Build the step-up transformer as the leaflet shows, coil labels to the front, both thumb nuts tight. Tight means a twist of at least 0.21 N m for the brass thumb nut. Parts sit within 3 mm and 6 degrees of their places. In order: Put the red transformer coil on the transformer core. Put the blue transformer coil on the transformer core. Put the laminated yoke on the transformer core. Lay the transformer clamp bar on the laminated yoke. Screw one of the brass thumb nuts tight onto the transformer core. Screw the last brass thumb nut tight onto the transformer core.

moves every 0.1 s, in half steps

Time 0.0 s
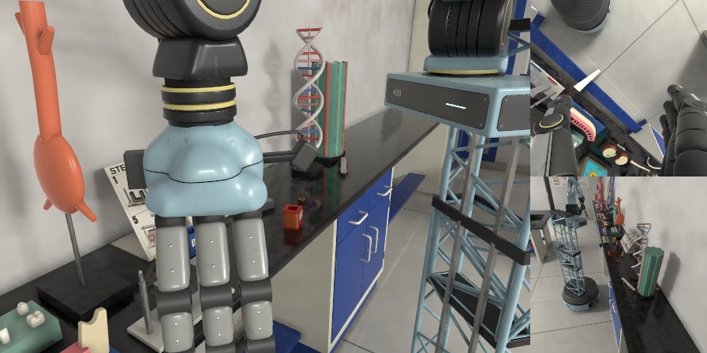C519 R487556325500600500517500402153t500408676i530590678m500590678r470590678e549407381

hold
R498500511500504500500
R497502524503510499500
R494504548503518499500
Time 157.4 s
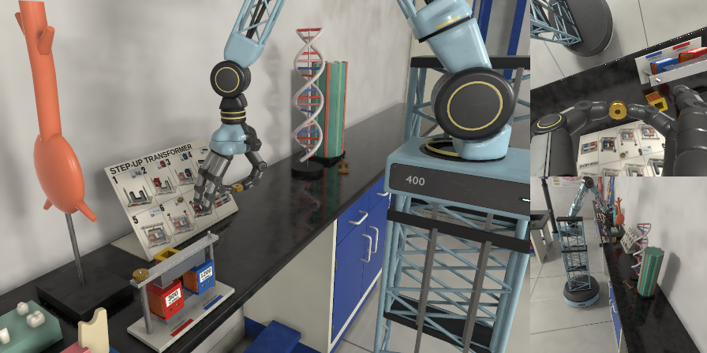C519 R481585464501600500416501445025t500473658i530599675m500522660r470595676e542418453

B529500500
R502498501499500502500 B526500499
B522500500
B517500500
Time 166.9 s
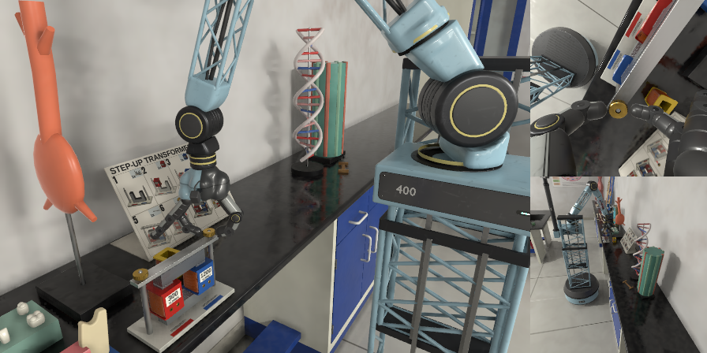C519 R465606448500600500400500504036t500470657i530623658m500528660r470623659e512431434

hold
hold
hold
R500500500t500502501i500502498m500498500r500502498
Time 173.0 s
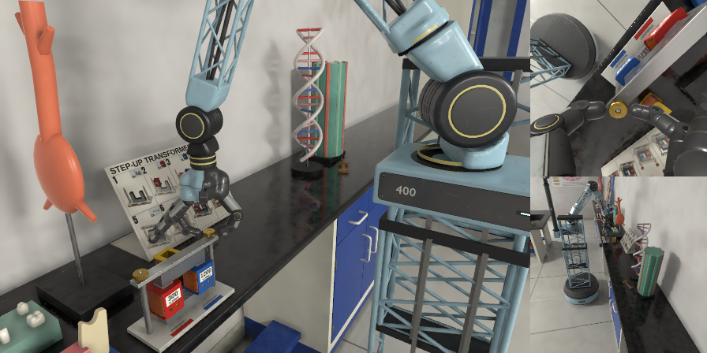C519 R465606447500600500400500493036t500469658i530625656m500528660r470624657e512432435

hold
R500500500t500502500m500498500
Rt500505500m500495500
hold
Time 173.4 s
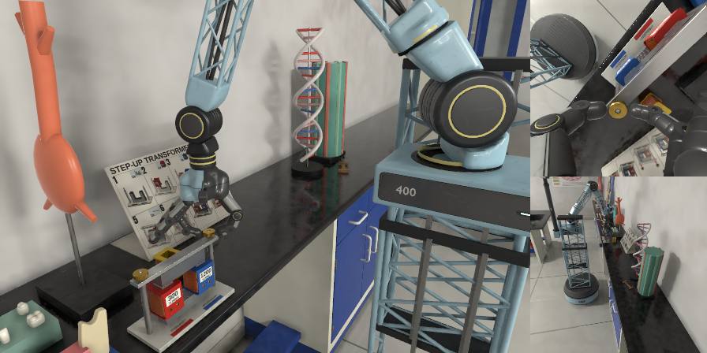C519 R465606447500600500400500494033t500470658i530624657m500526660r470624657e512432435

R500500500500504500500t500504500m500495500
R500500500500520500500t500503500m500495500
R500500500500542500500t500499500m500495500
R501500498500576500500m500498499
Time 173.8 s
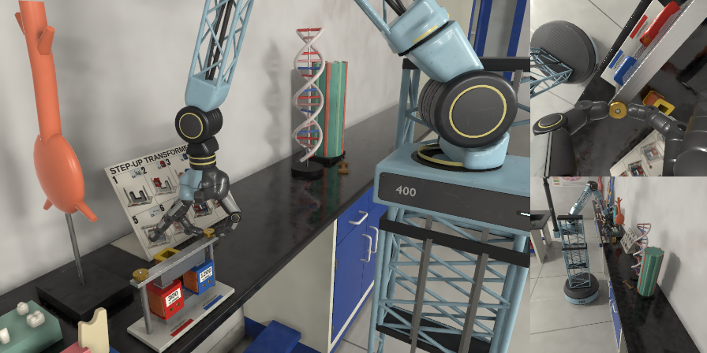C519 R465606447500600500400500508025t500473658i530624657m500522660r470624657e512432433

R502500501500602500500t500502498i500497503m500495497r500496504
R502500501500616500500t500506497i500493506m500491495r500493506
R502500501500618500500i500493506m500489495r500493506
R504500500500618500500t500507498i500492506m500488495r500492506
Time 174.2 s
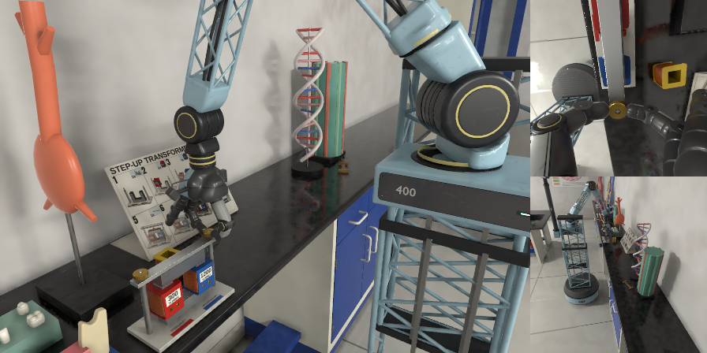C519 R465606447500600500435500576024t500474657i530619662m500521660r470619662e509433423

R504498500500618500500i500492506r500492506
R503498499500618500500i500492506r500492506
R503500499500616500500i500492505r500492505
R503500499502614501500i500492505r500492505
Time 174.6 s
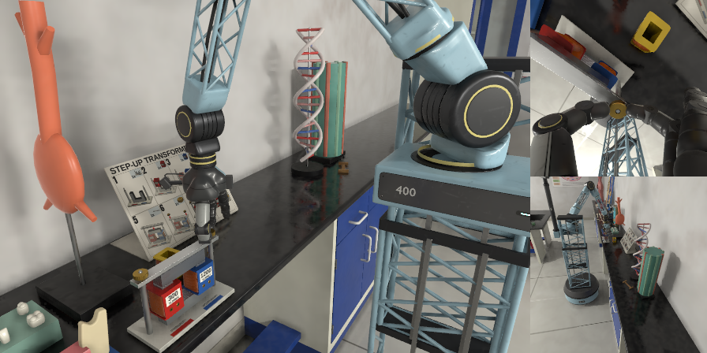C519 R465606448500600499513501599023t500475658i530610669m500521660r470610669e507435412

R504500498502614501500
R504500498500612500500i500493504r500493504
R504500498500608500500
R504500498501604498500
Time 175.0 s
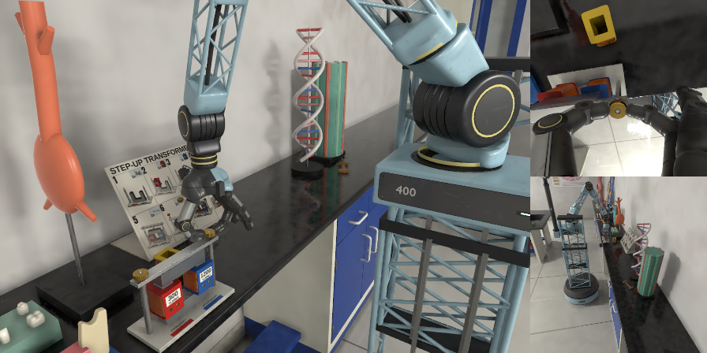C519 R465606448500600499580501560023t500475658i530602674m500521660r470601674e505439399

R502500497501602498500i500497501r500497501
R502500497500602500500
R501500498500600500500i500497501r500498501
R501500498500598500500i500496502r500497501
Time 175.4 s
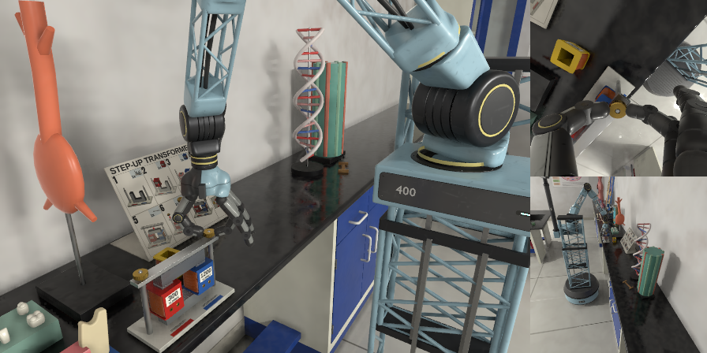C519 R465606448500600500600500491023t500474658i530598675m500520660r470598675e503445388

R501500498500596500500
R501500498500596500500
R501500498501574498500
R501500498501538498500
